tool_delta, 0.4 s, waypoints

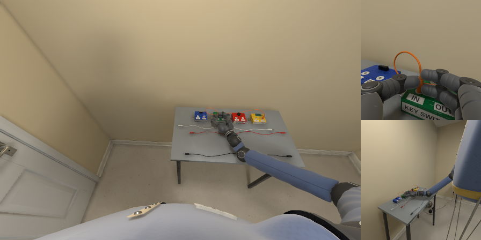R 281 843 691, -25 13 96, 97 -4 26, 0, tips 0 -13 160, 15 9 160, -15 11 161. Base. Camera 900, 0 80 61, 100 0 0

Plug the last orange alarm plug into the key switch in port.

R498500501500500500523t500489499i500514500m500511499 B500500500
